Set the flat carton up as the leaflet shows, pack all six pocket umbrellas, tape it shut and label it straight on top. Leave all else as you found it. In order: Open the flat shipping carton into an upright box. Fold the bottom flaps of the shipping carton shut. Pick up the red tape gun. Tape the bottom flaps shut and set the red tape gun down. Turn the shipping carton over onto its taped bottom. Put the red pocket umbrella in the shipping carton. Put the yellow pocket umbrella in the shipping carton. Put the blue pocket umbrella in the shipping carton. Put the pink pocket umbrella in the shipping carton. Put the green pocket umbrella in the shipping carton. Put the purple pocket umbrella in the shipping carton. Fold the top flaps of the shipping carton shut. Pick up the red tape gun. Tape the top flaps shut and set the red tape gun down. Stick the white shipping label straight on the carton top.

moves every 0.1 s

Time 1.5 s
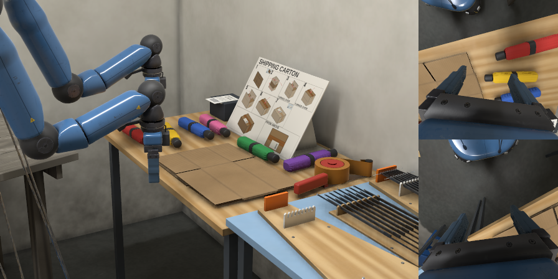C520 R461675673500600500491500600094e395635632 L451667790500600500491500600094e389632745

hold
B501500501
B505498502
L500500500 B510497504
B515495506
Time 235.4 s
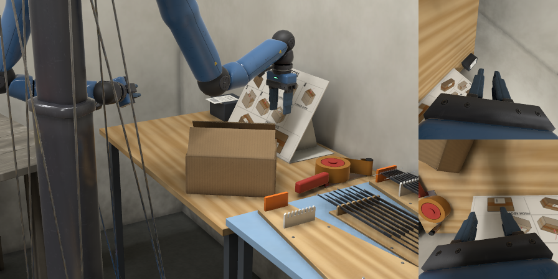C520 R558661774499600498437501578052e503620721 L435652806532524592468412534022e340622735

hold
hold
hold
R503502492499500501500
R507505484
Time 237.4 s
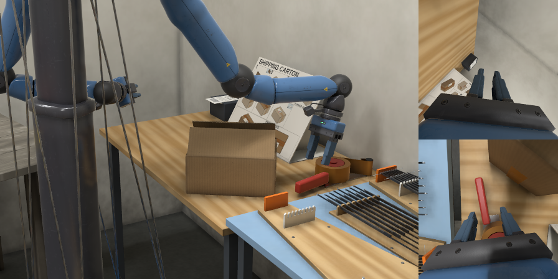C520 R581681712474594478436500577052e520616704 L435652806532524592468412534022e340622735

hold
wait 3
R500500501
hold
hold
hold
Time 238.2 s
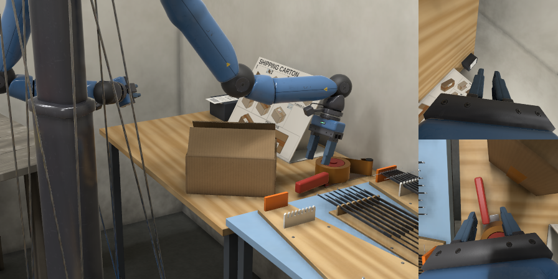C520 R581681712474594478436500577052e520616704 L435652806532524592467412534022e340622735

R501504497
R501510494
R502517492500499500500
R502524492
R501526495
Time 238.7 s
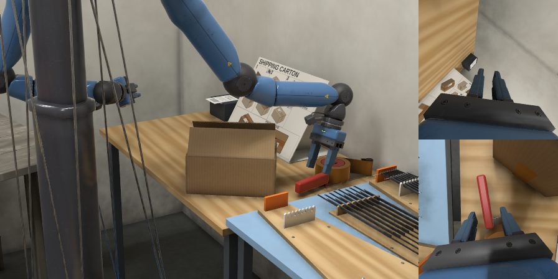C520 R582689709474594478435500576052e522615703 L435652806532524592468412534022e340622735

R501525499
R500521500
R500515500500500499460
R500510500500500499460
R500505500500500500460
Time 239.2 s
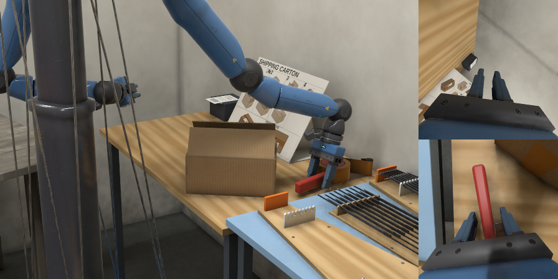C520 R582699708474594478435500576052e526612704 L435652806532524592468412534022e340622735

R500502500
R500500500500500500460
R500500500500500500472
hold
hold
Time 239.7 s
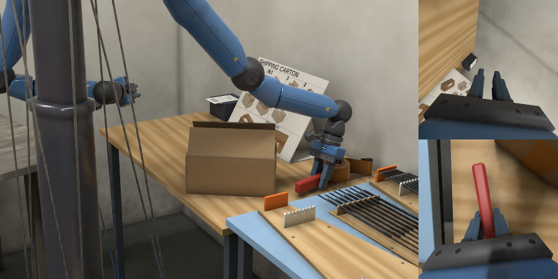C520 R582700708474594478435500576026e527611704 L435652806532524592468412534022e340622735

hold
hold
hold
R500493500
R500486501 L500500500500500500540
R501476503502502500500 L503499499498500500540
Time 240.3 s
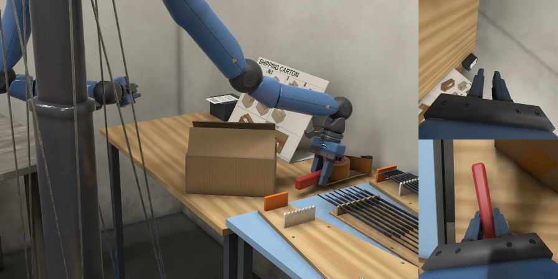C520 R582696709473594477435500576026e525612704 L435653806532524592468412535022e340622735

R500467506503505500500 L507499497496499500540
R498466514506511501500 L516498495491498500540
R498469522509517503500 L526497492485497500540
R499472529511522505500 L537496488480496501540
R500473535513526506500 L543495485477496501531
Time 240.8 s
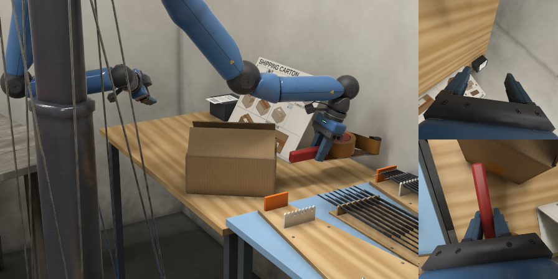C520 R581679720464593500461485591026e524613703 L449651802527548584465424555085e352627739

R502472539514527506500 L546494484474496501500
R503470542515527505500 L546493482473497501500
R503466545516527505500 L546492480472498501500
R502462546515527507500 L544491479471498501500
R501457546514524510500 L543491478472498500500
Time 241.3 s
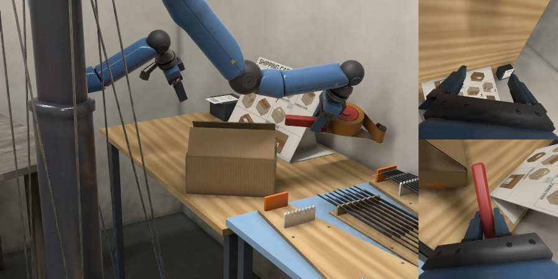C520 R582661744463583543513459590026e525613702 L475647791522584549463461584094e387630746

R500454544513521512500 L541491477473499500500
R498453540512519512500 L536491477475499499500
R497455534510516511500 L530492479478499498500
R497465524507511508500 L521494484483500498500
R498476514505507505500 L512495490489500499500
